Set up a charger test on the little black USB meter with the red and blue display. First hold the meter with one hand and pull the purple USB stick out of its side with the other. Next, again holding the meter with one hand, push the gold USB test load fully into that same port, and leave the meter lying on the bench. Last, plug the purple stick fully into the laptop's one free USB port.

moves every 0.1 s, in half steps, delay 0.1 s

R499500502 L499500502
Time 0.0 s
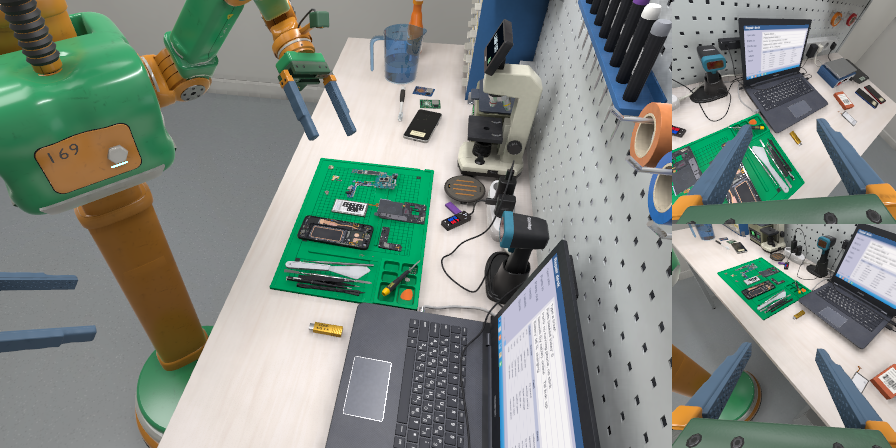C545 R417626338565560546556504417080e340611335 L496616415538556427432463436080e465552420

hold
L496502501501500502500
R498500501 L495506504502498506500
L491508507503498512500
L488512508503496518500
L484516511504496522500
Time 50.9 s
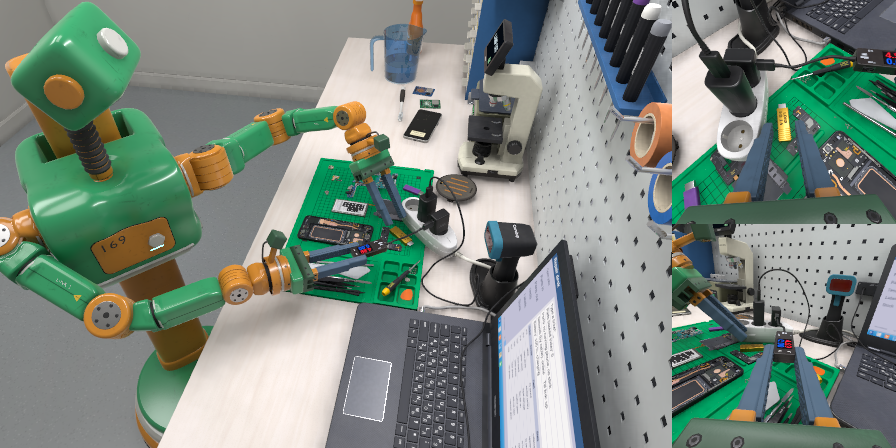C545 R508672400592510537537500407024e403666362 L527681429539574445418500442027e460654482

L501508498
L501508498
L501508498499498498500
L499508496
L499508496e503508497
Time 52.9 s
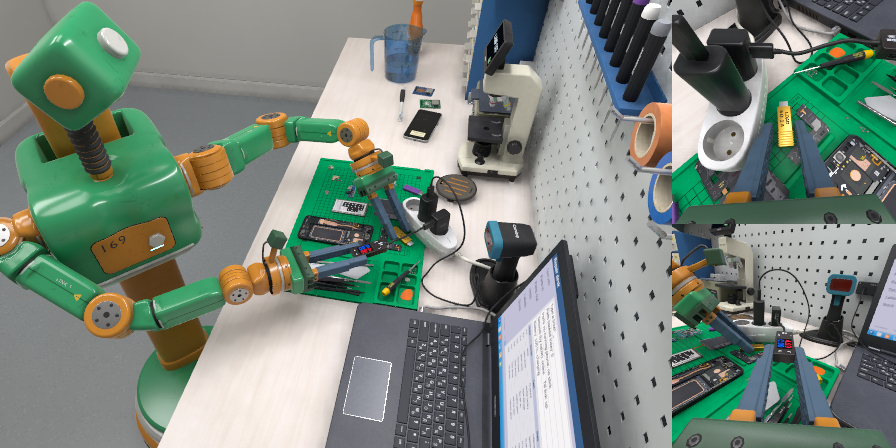C545 R508672400592511537537500407024e403666362 L529689427540574446419500441027e460656481

hold
hold
L496498501
R496498501 L496498501500500500473
hold
hold
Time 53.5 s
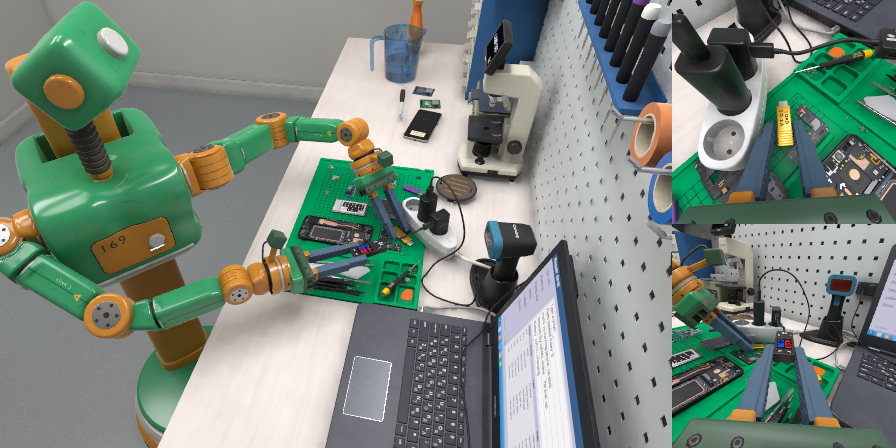C545 R508672400592511537537500407024e403666363 L529689427540574446419500441017e460656481

hold
hold
hold
L493490498500502500500
L487478497
L481466497500506500500
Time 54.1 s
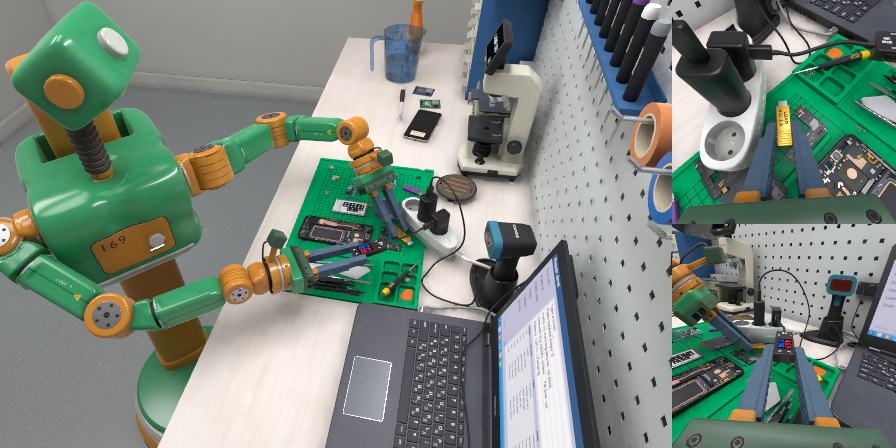C545 R508672400592510537537500407024e403666363 L528687427539574445419500442017e460656481

L474456495499510498500
L459456487499514498500
L447460482498518501500
L440464478498522501500e496504501
L439470474498524501500
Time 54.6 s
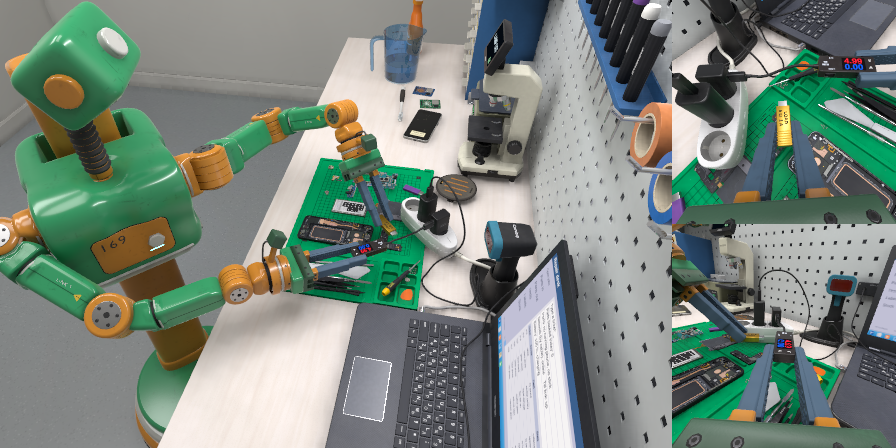C545 R508672400592510537537500407024e403666363 L518677424533574441412501452017e458654482

L449474473498520501500
L466478476498514501500
L480484481498508501500
L488490487
hold
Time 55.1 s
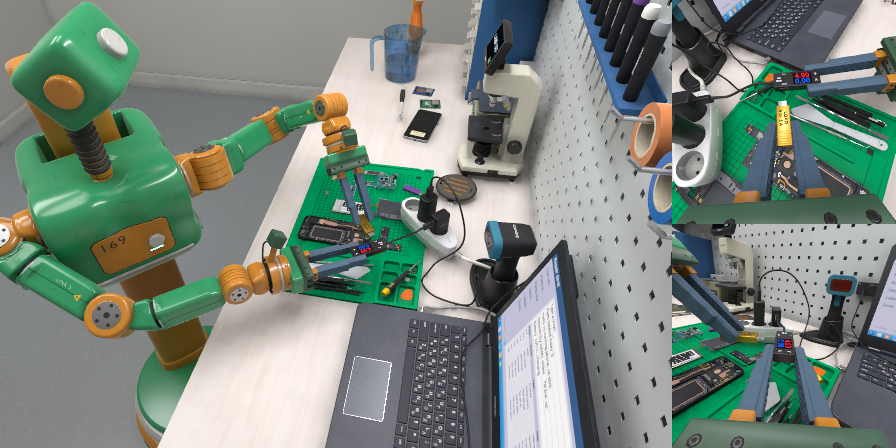C545 R508672400592510537537500407024e403666363 L509671418525574437407500463017e458654482

hold
hold
L498498499
L498498494
L500498492500502500500
L502498491
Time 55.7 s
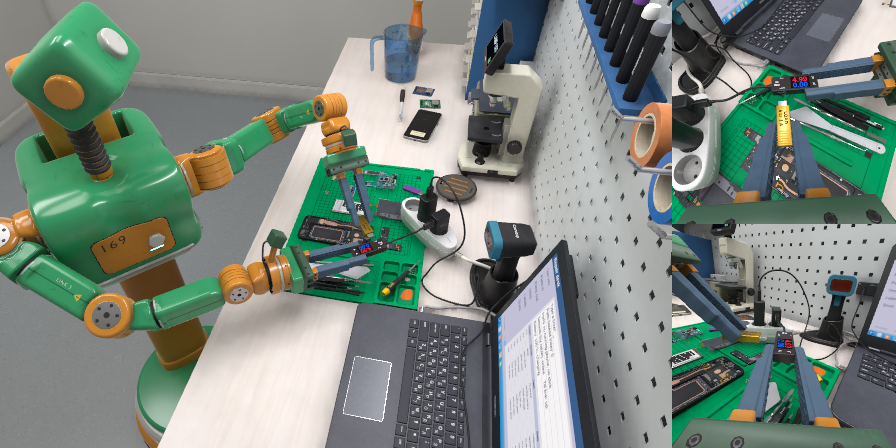C545 R508672400592510537537500407024e403666363 L509671417525573437407500463017e459654482

L501498489
L501498489
L501498489
L502498491
L502498491
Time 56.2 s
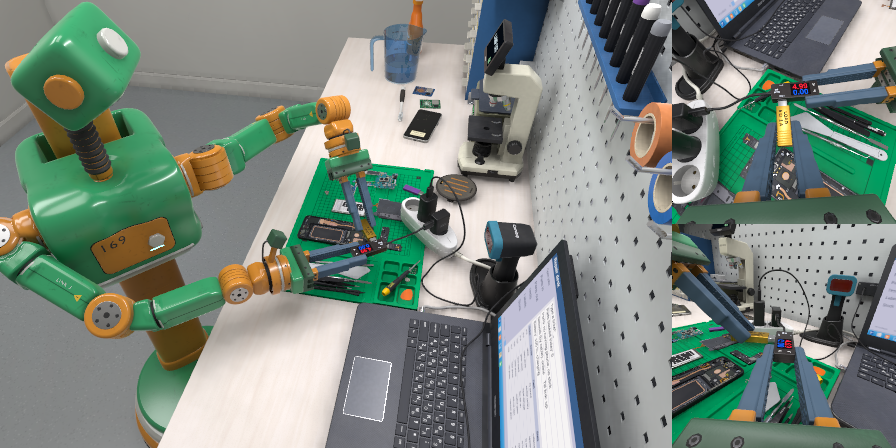C545 R508672400592510537537500407024e403666363 L510671414524573437407500464017e461653481

L501498489
L501498489
L501498489
L501498489
L501498487
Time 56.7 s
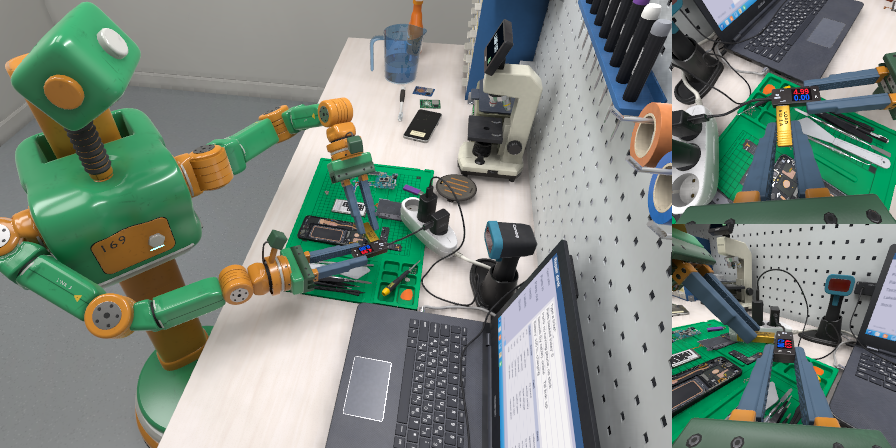C545 R508672399593511536536500407024e403666363 L511671412524574437407500464017e463652480

L502498485
L502498485
L502498485
hold
L501496487
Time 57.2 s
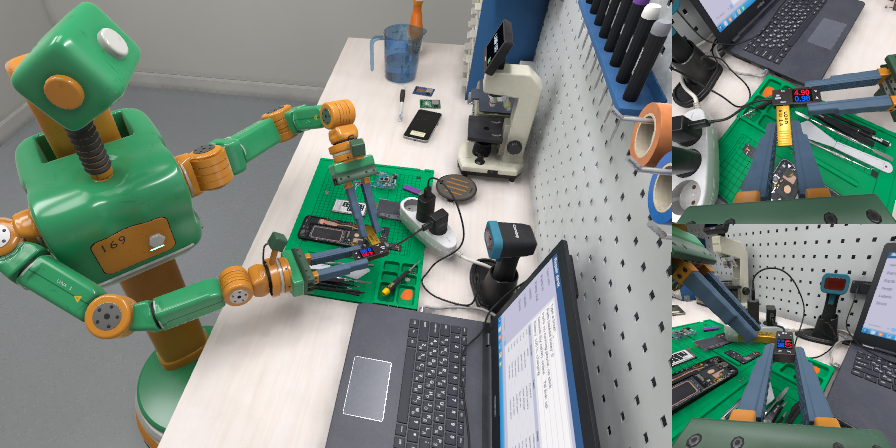C545 R508672398593511534534501406024e403666363 L512671410524574438407500464017e465651479

hold
hold
L497498497
L493498504
L492498508e489514505
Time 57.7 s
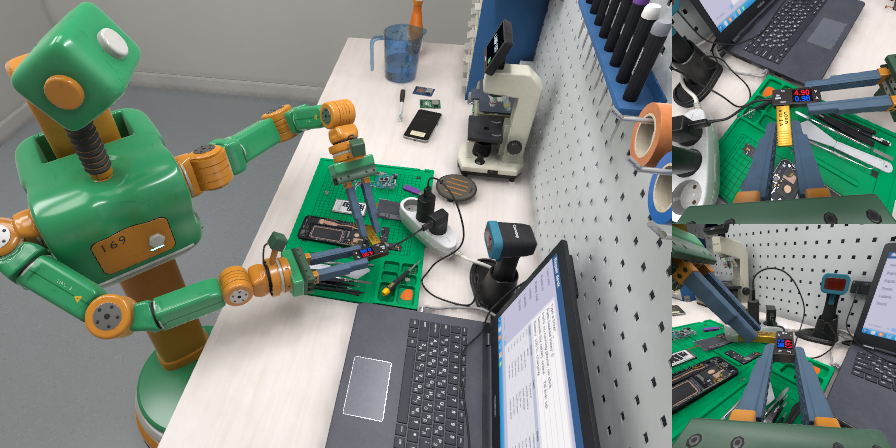C545 R508672398593511535535501406024e403667363 L512671410524574437407500464017e465651479

L490498509
L493498506
hold
hold
L494498502
hold
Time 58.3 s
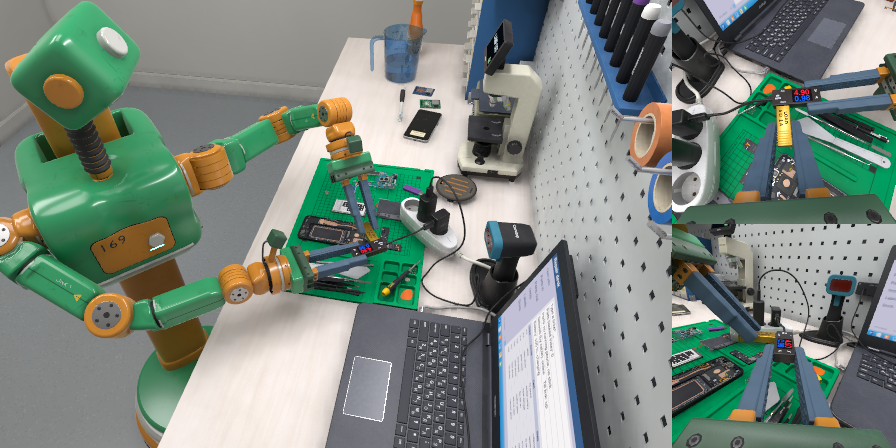C545 R508672400593511536537500407024e403666363 L511671412525574437407500463017e463652480

hold
hold
R496500499500500500518 L496500501
hold
hold
R496498501 L496498501
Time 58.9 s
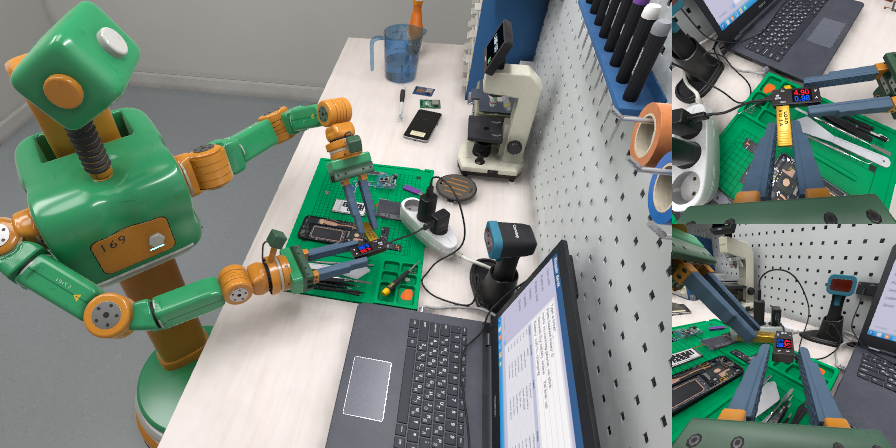C545 R508672400592511537537500407042e403665362 L511671413525573437407500464017e463652480

R492498500
R482498497
R470496490 L499500504
R458494485 L505506511
R457496479499502504460 L513514523499498498500
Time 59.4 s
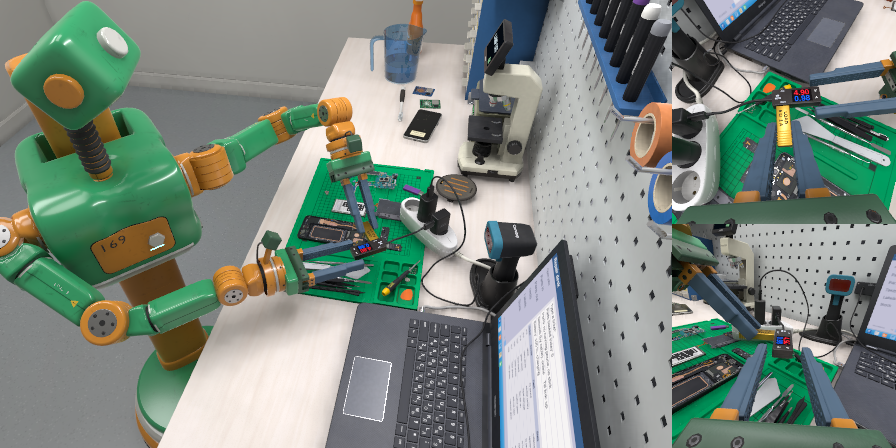C545 R505672398592511537537500407042e400669361 L511671413524573437407500464017e463652480

R465502470496504509460 L521520538499496496500
R476510465494508516460 L527526544499494498500
R488518458492512523479 L531528545
R493524454491514527500 L531528545501496498500
R494528458493514527500 L529528544
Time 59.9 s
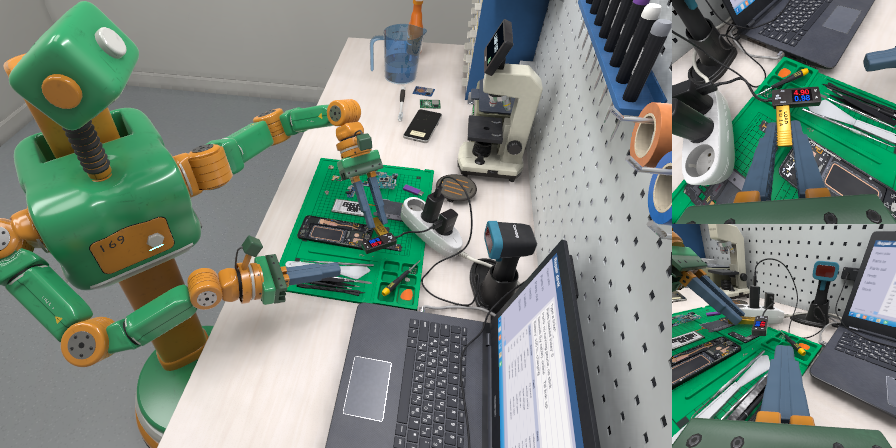C545 R497673389592523530531501405000e394672355 L517677422526572436407500462017e460654481

R495530468494512523500 L526524540502496499500
R497536482494510516500 L526518534502496499500e514506492
R496534495495506512500 L526512526
R498528499496504507500 L527506522
R498518499 L528502519502496499500
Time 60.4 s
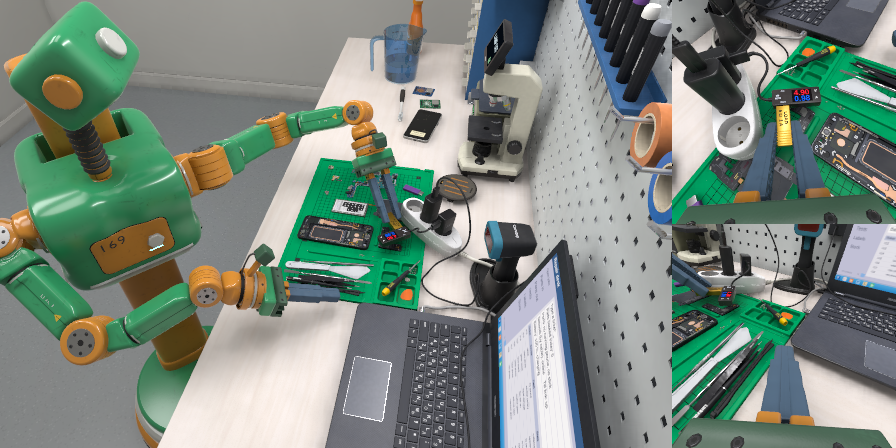C545 R496682382589542520521501402000e396670355 L526683432527572436408501461017e461656480

L530502517
L530502512
R498498501501500502500 L532502510501494498500
L534500509501492498500
L531500508500494500500
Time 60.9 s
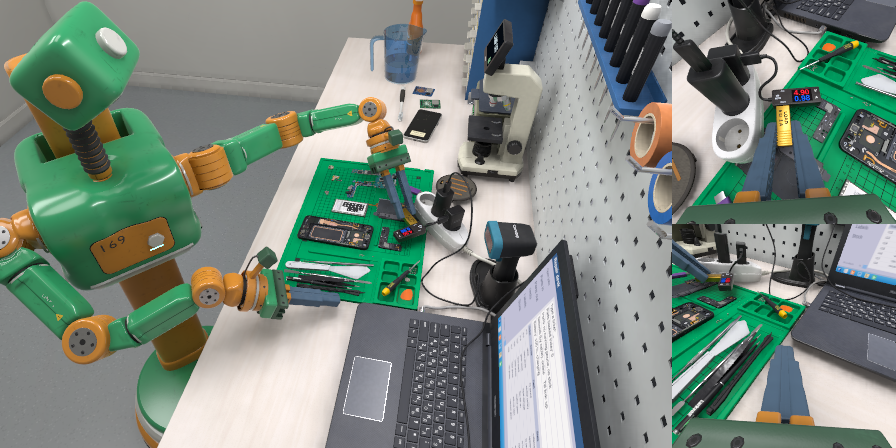C545 R496685382588544518520500402000e396670355 L534684435529573438409501459017e467653477

L531500506500494500500
L532500503501492498500
L526500503
L518498503500496500500
L511496501500496500500
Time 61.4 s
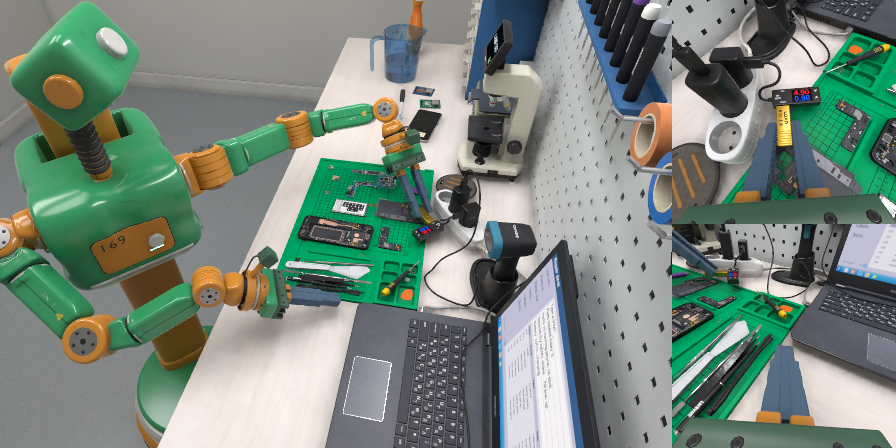C545 R496685382588544518520500402000e396670355 L543684437532573439411501455017e473650472

L502498501
hold
hold
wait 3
R498500501
R500500500
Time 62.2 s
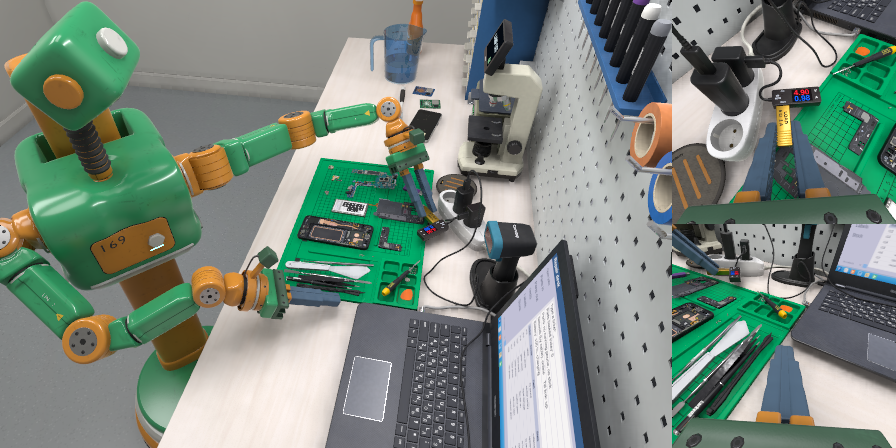C545 R496685382588544518520500402000e396670355 L545684437533573440411501454017e475649471

hold
hold
hold
L496498499498492501500
L493498498498480501500
L491498498500468500500
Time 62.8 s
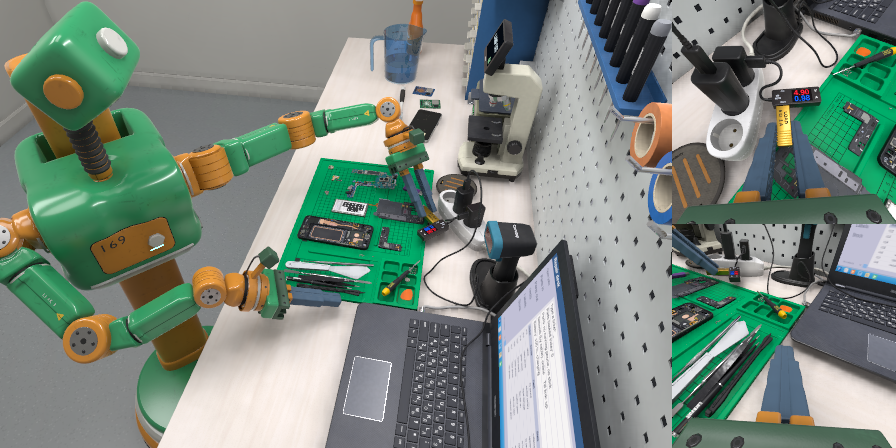C545 R496685382588544518520500402000e396670355 L545684437534573440413501451017e474650472

L489498499500456500500e455514533
L487498497498450501500e460512528
L489498497498450501500e472504518
L496500495500454500500
L506500492501458502500
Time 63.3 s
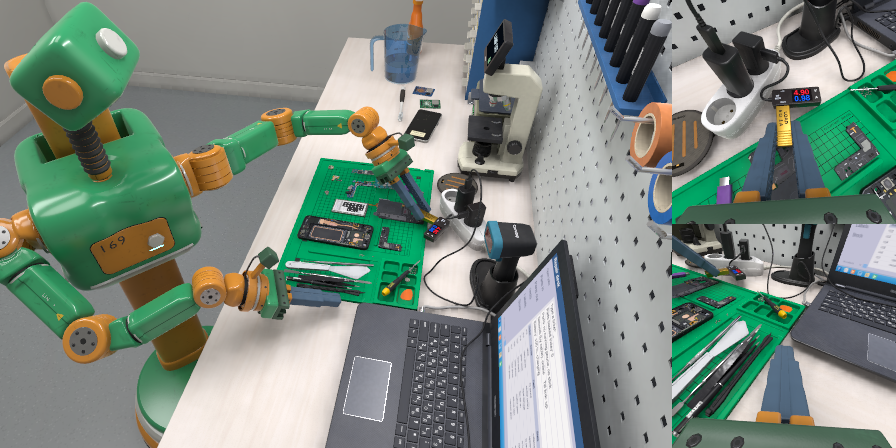C545 R496685382588544518520500402000e396670355 L543684436555572459439502421017e463652480

L514500492498464501500
L523500493498474501500
L527500499500482500500
L528500504
L530500510500494500500
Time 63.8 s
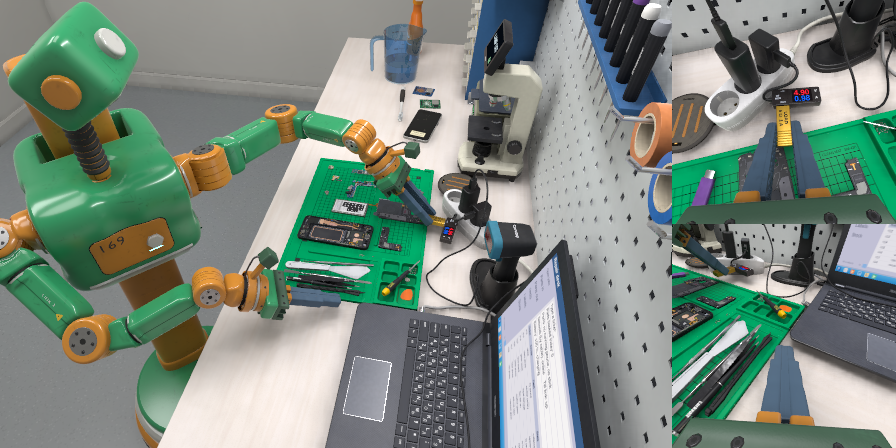C545 R496685382588544518520500402000e396670356 L547684433564572475462501407017e467649477

L530502517
L524502518502494499500
L516502512
L507500510
hold
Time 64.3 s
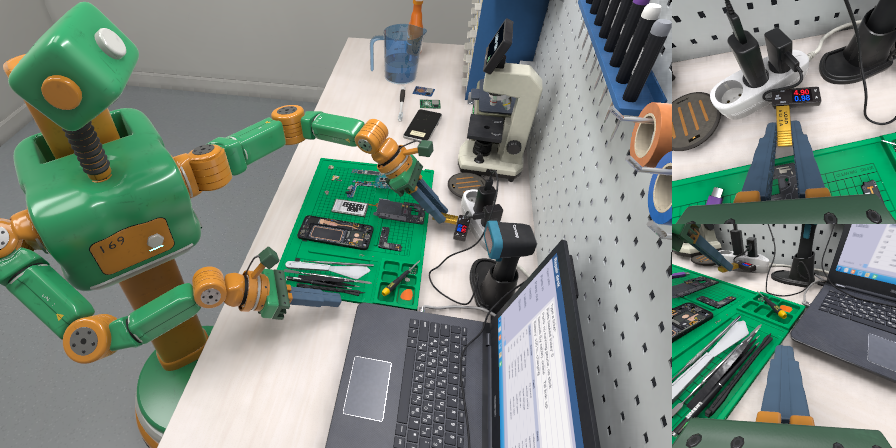C545 R496685382588544519520500402000e397670356 L553684434565572476464501407017e471648475

hold
hold
L498500501
L500500500
L504500499500498500500
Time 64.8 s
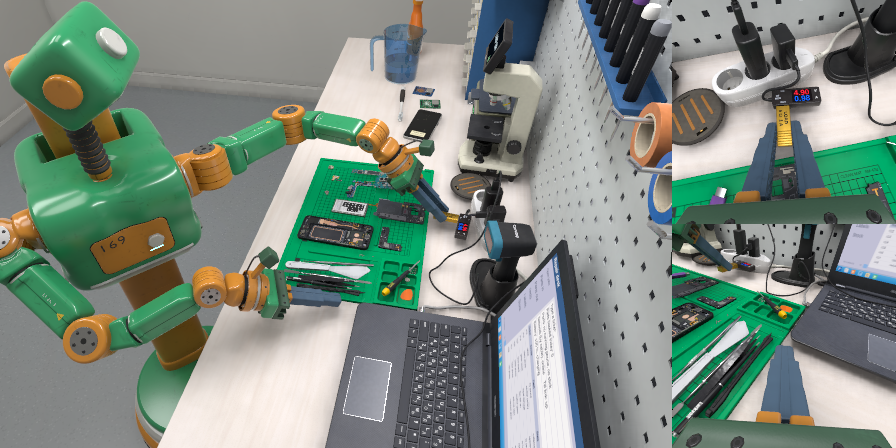C545 R496685382588544518520500402000e396670355 L554684435565572477465501406017e471648475

L507500496500496500500
L513500494500496500500
L517500495502494499500
L520498498502494499500
L519498503500496500500
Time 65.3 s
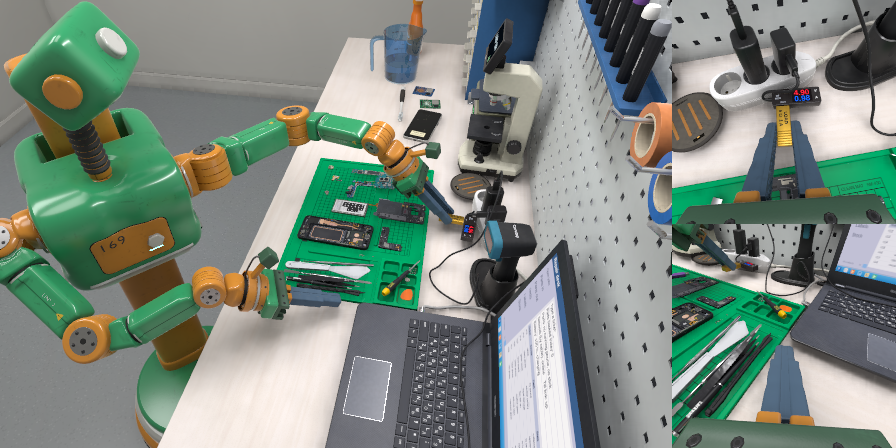C545 R496685382588544518520500402000e396670355 L557684434565573479468502405017e474647472

L517498508
L514498513499498498500
L513496515
L508498512
L500498508499502498500
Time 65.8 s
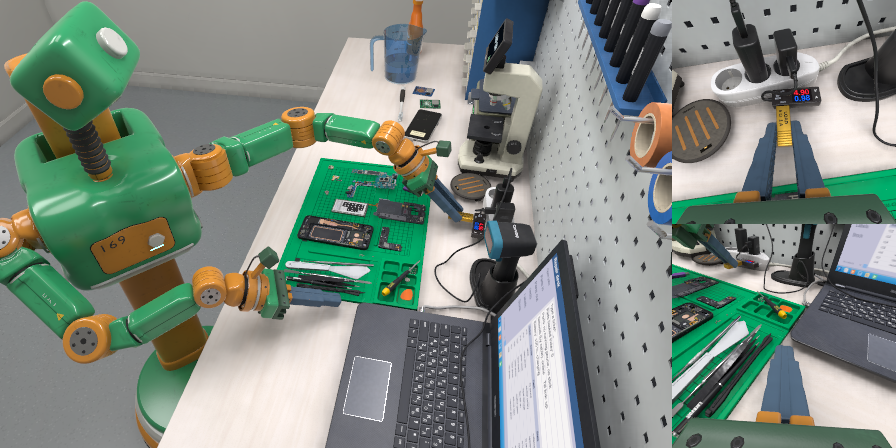C545 R496685382588544518520500402000e396670355 L562684436566573481470502405017e476646469

L488498503500510500500
L475498501500520500500
L471500500499530498500
L471500502499538498500
L474502505500540500500e500516500
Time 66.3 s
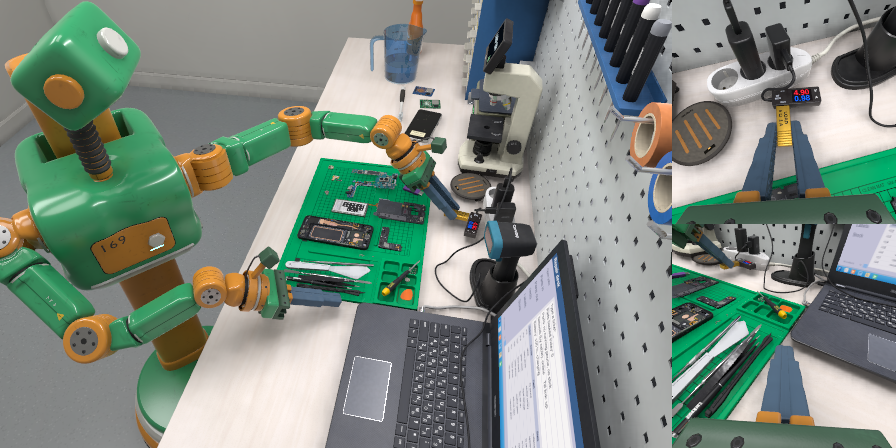C545 R496685382588544518520500402000e396670355 L559684437563572471457502410017e473647472

L479504506500542500500e508514492
L483504505502538499500
L487502504502528499500
L490500503501516498500
hold
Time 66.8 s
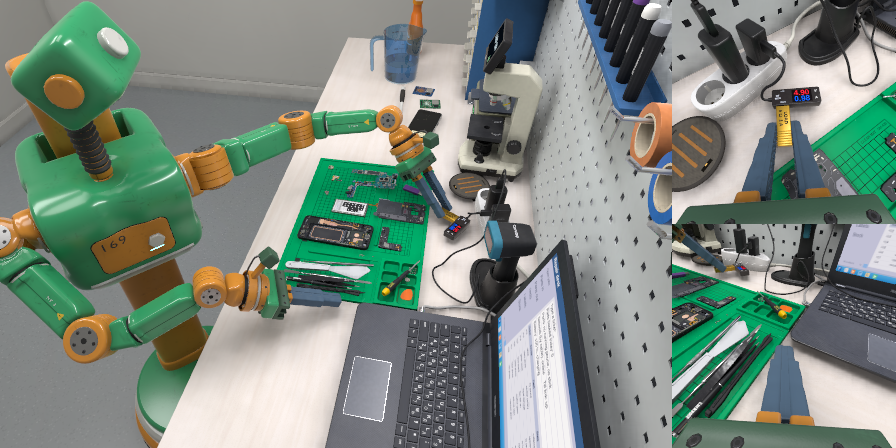C545 R496685382588544518520500402000e396670355 L555686439549573452429501430017e474649471

L494498500500502500500
hold
hold
L498496499500492500500
L499494498500480500500
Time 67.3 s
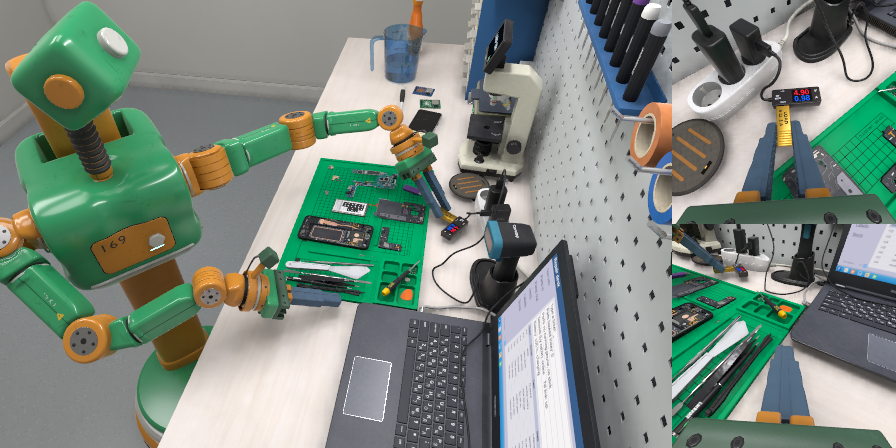C545 R496685382588544518520500402000e396670355 L554686439547573451427502432017e475649471

L501492496500464500500
L500490494498454499500
L506490492498456499500
L512492492498462501500
L519496495498468501500
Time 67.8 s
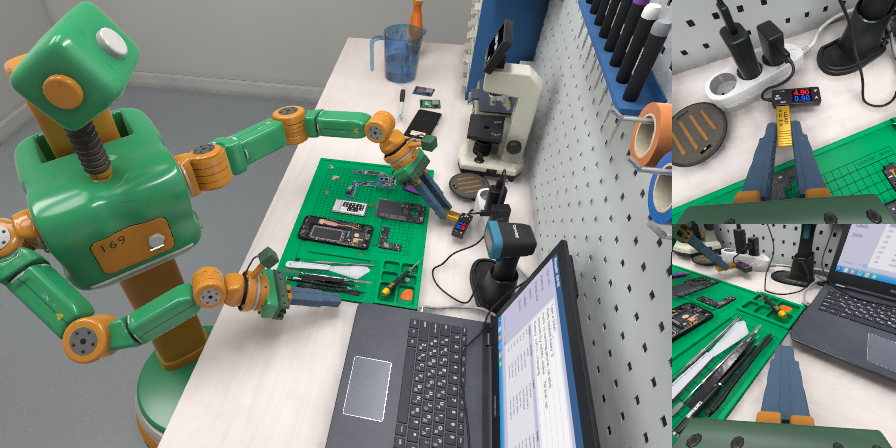C545 R496685382588544518520500402000e396670355 L556684437561573469452502412017e471648474

L525498499498476501500
L524500506500484500500
L517498510499490498500
L513498515499492498500
L510498522
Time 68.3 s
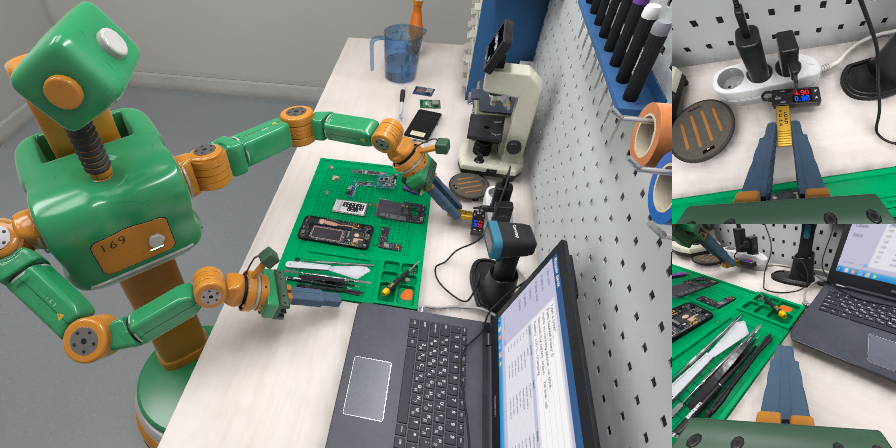C545 R496685382588544518520500402000e396670355 L562684437566573481471501404017e476646470

L509498524
L507498523500498500500
L504500520
L502500516
L494498508502504499500
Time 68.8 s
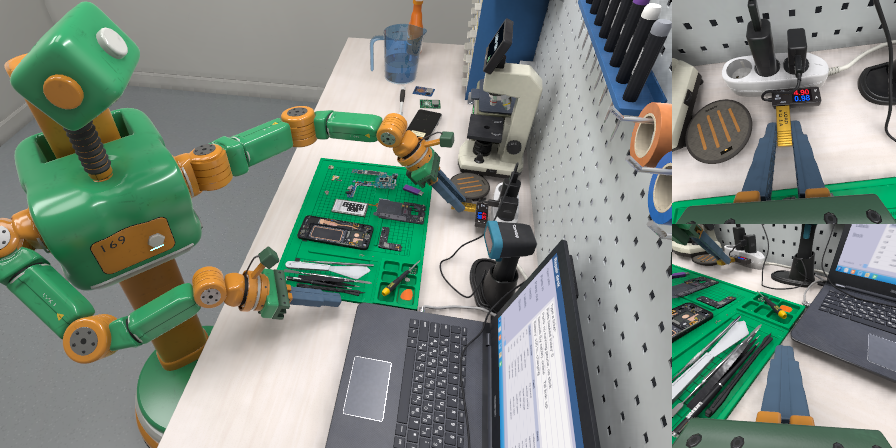C545 R496685382588544518520500402000e396670355 L565684443566573482473501404017e476646469

L485498498502510499500
L474498491500518500500
L468498488499526498500e485516515
L468500488499534498500e489516512
L470502490500540500500
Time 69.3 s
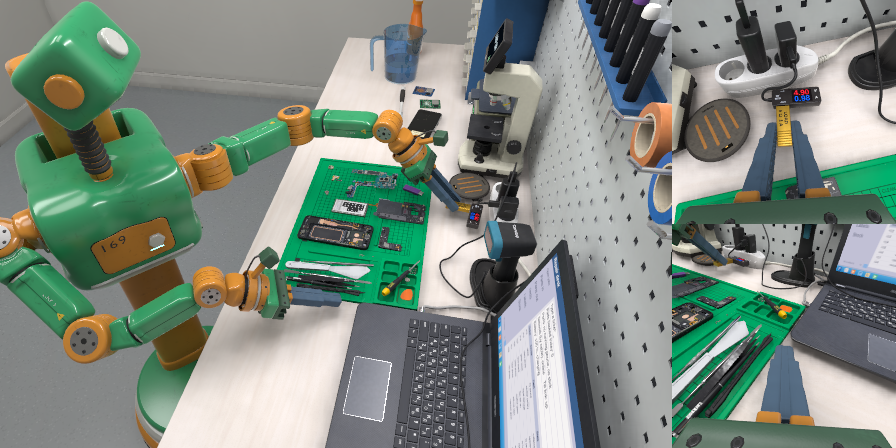C545 R496685382588544518520500402000e396670355 L561684443564572475461502408017e473648472

L475504493500544500500
L479504493500542500500
L484502494500534500500
L486498496499524498500
L491496498499512498500
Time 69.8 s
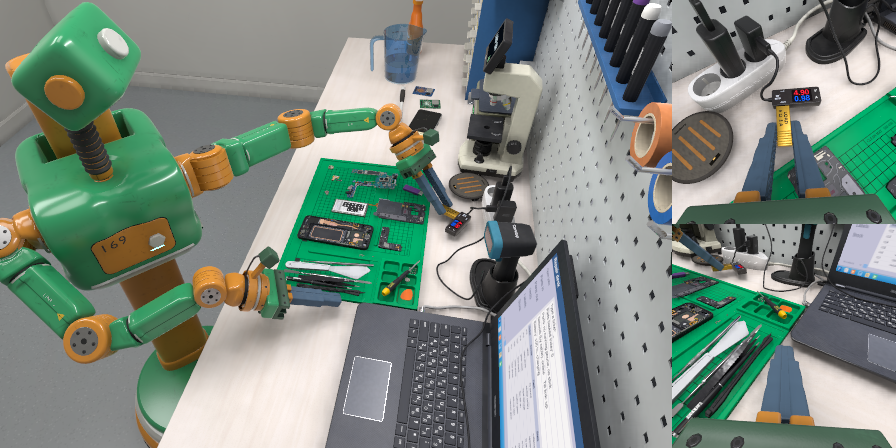C545 R496685382588544518520500402000e396670355 L555685441550573453431501428017e474649471

L494498500
L496498499
hold
hold
R496504501 L496498499499502498500
R494508502
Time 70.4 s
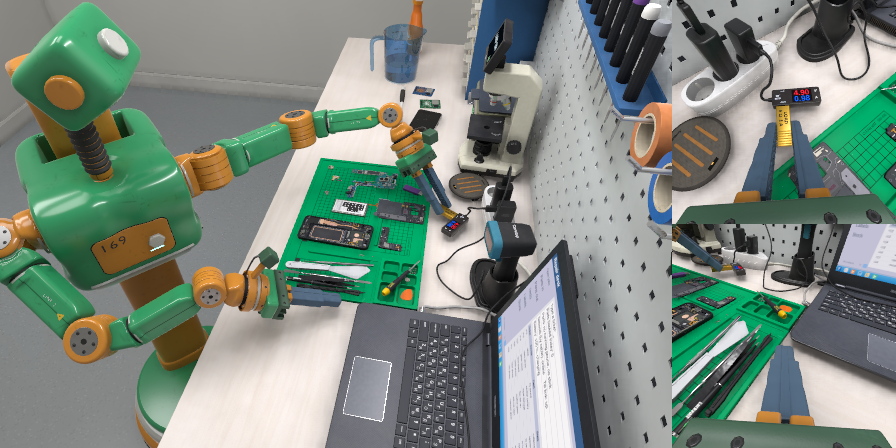C545 R496685382588544518520500402000e396670355 L555685441548573450427501432017e475649471

R494508502499498498500
R497508503 L496498499500500500500
R497510503
R494510502500498500500
R494508502
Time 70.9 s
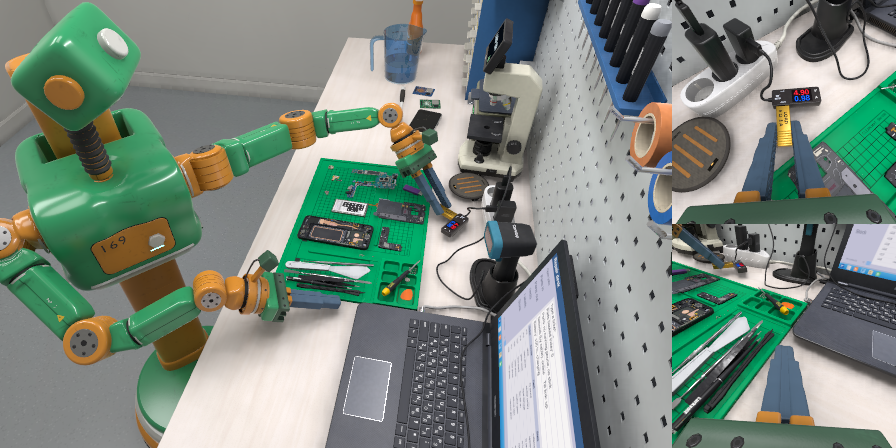C545 R496687383588543519521500402000e395672356 L555685441547572450426502432017e475649471

R496508501
R496508501
R496506501
R498506501
R498506501
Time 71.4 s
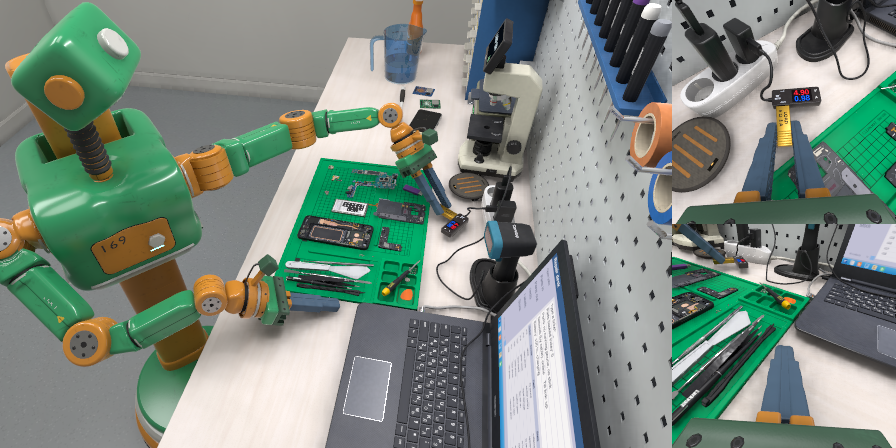C545 R496690383588544520522500402000e395673356 L555685441547572450426501432017e475649471

R498500501
hold
hold
hold
hold
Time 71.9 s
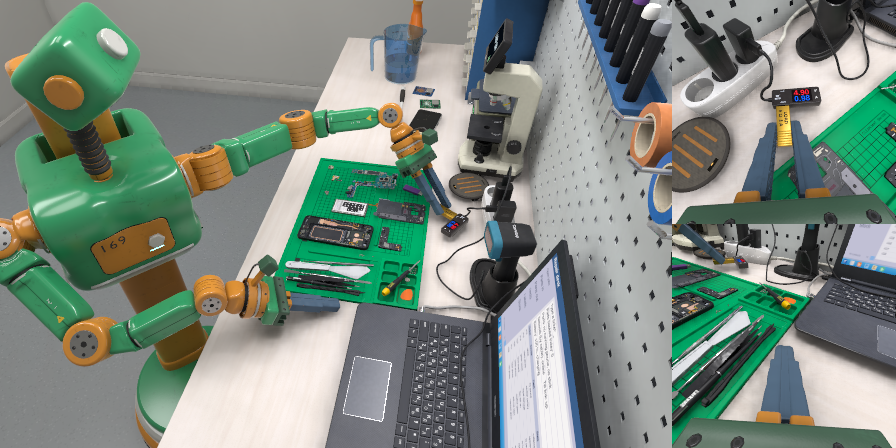C545 R496690383588543520522500402000e395673356 L555685441548572450426502432017e475649470

hold
R498498507
R500498515
R503498524
R502498531
R505498538
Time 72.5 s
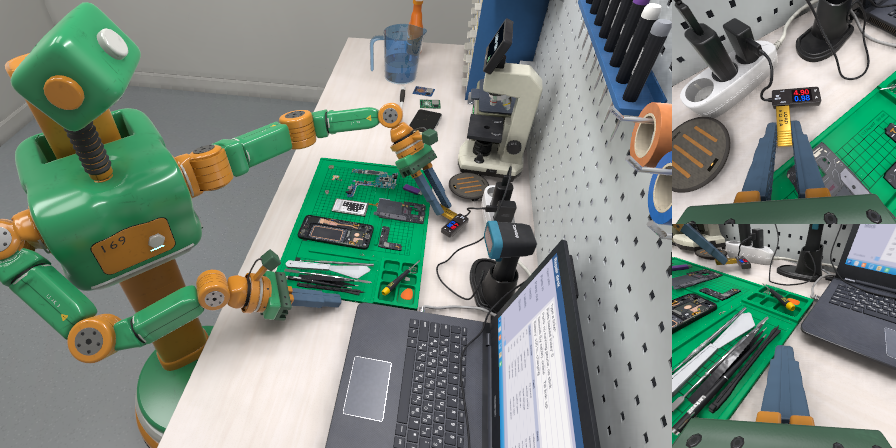C545 R496690386588544520522500402000e396673357 L555685441547572450426502432017e475649471

R505498540
R503498534
R501498527e510494512
R499498517e507492504
hold
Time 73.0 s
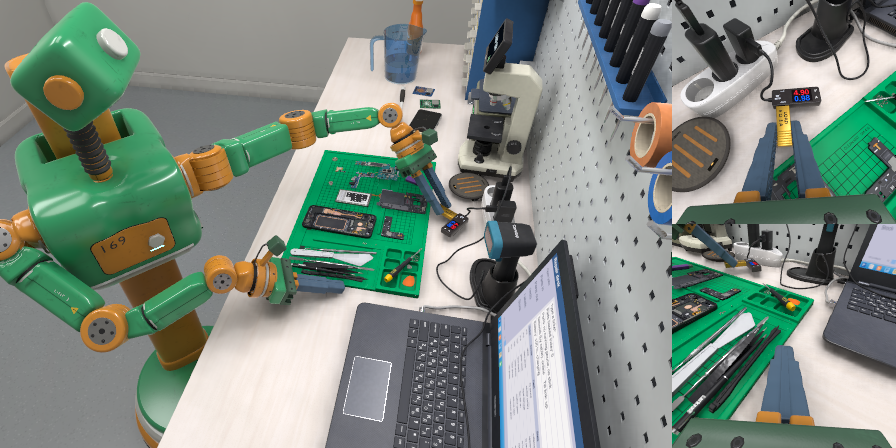C545 R498690394588544519521500402000e399673362 L555685441548572450426502432017e475649471

R496490499
R493480491e502484485
R492468486
R493460483
R495470489 L496498499
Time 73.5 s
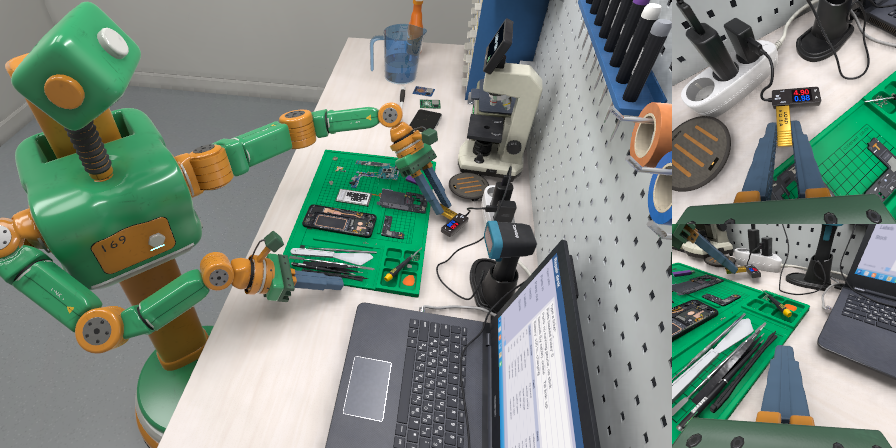C545 R497684392588544520522500402000e399670360 L555685441548572450426501432017e475649471

hold
hold
hold
L496500499
L496504499
L496508499
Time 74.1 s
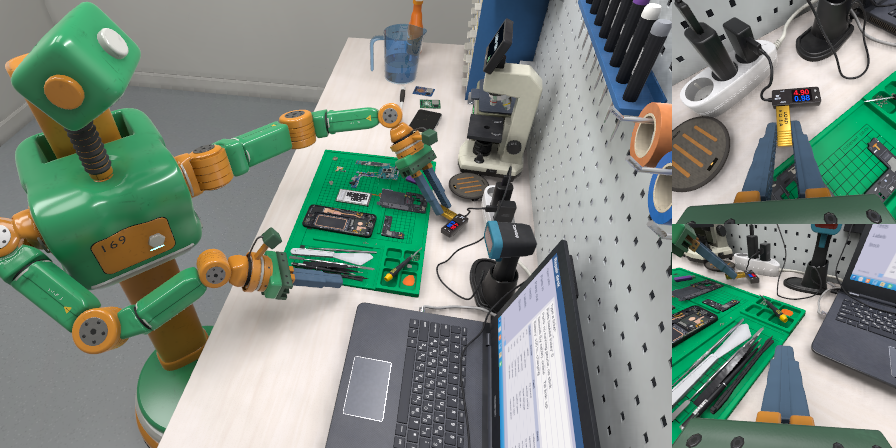C545 R497682391588544520522500402000e399668358 L555686441547572450426501432017e475649471

L496508501
L496508501
L496506501502498501500
L496504501
L496506499500500500500
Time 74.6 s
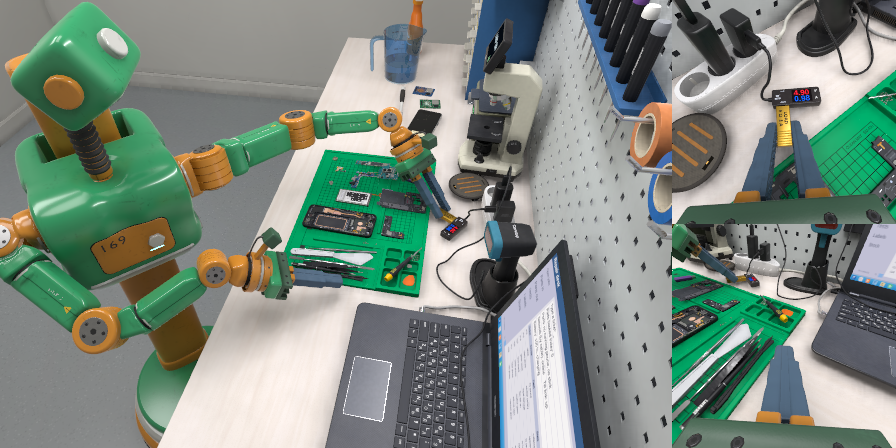C545 R497682391588544520522500402000e399668358 L555688441548573451427502432017e475649471

L498508499
L498508501
L496498501500500500500
hold
hold
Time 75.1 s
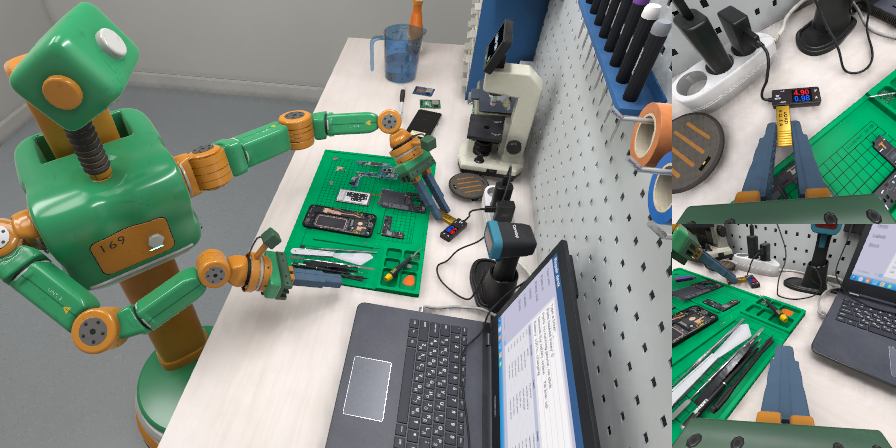C545 R497682391588544520522500402000e399668358 L554689441548572450426502432017e474649471

hold
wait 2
L498500501500500500515
hold
L496498501
hold
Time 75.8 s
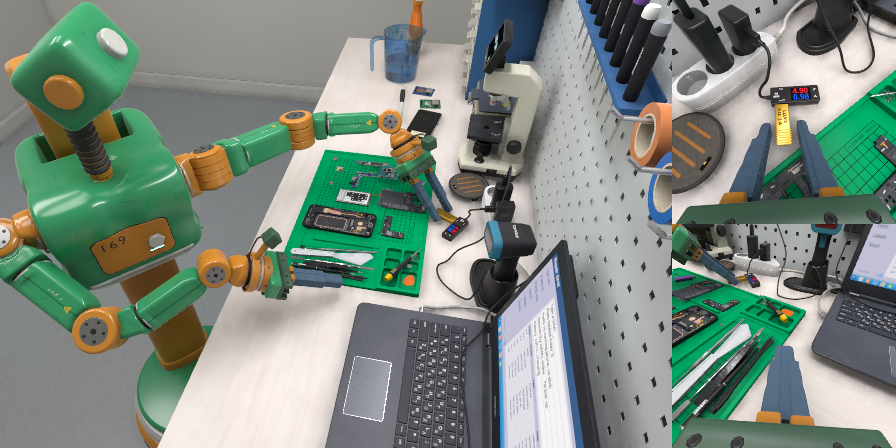C545 R497682391588544520522500402000e399668358 L555689441548572450426501432032e475649471

hold
hold
hold
R502496491500502500500 L494490502
R509492479500504500500 L493478504
R517486464499508498500e509474493 L488468510501498502500
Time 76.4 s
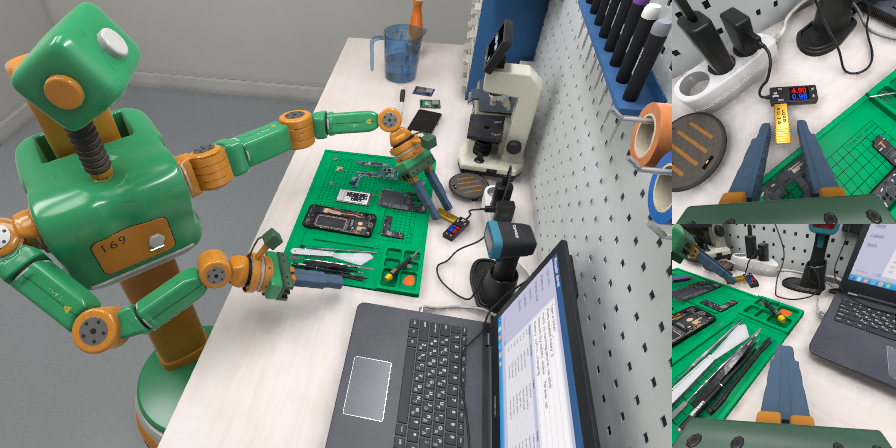C545 R498682389588544519521500402000e399668358 L554688441548572450426501432032e474649471

R522484454499510498500e510468493 L482460518501496502510
R524488452499510498500e510476499 L473464543501490502500
R522496454501510498500e510486506 L465474568501484502500
R518504462499508498500 L458484587501478502500
R515510467499506498500 L454494596501478504500
